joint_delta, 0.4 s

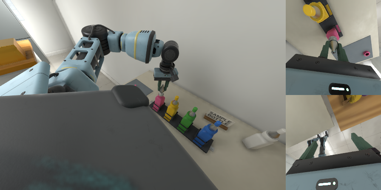R joints 123 80 -86 129 -79 100 -130, 352 -363 251, 0 -1 -100, 0 -100 1, 110. L joints 132 67 -111 113 96 -85 103, 440 355 187, -1 1 -100, -85 52 1, 26. Torso joints 445. Base. Head 58 47. Camera 134 68 558, 36 59 -73, 85 -52 0

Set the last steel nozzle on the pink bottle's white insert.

L496501499500496505512490 B500500500
